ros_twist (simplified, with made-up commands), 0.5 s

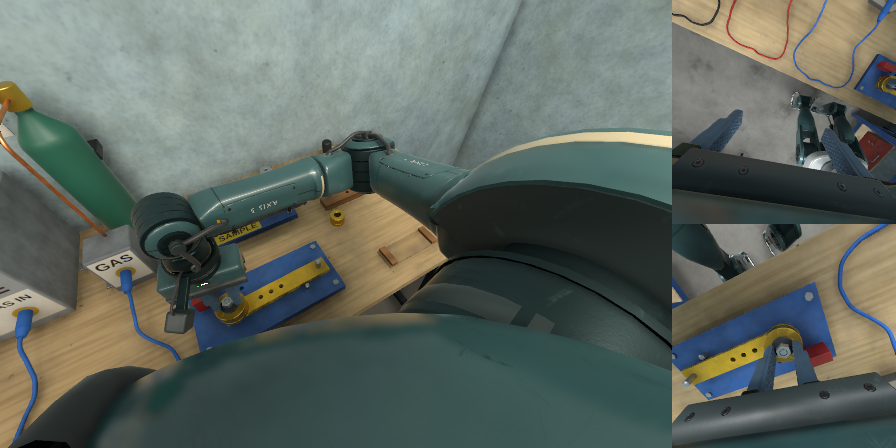R 361 -28 72, 0 0 -100, 35 94 0, 24. L 259 327 326, 0 0 -100, 0 -100 0, 110. Base. Head -41 50. Camera 87 -50 512, 49 -42 -77, -66 -76 0

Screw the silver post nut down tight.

right_twist: {linear: {x: -0.001, y: 0.001, z: 0.001}, angular: {x: -0.01, y: 0.00, z: 2.01}}
right_gripper: {position: 0.024}
left_twist: {linear: {x: 0.000, y: 0.000, z: 0.000}, angular: {x: 0.00, y: 0.00, z: 0.00}}
left_gripper: {position: 0.110}
cmd_vel: {linear: {x: 0.000, y: 0.000}, angular: {z: 0.000}}
head: {pan: 0.00, tilt: 0.00}
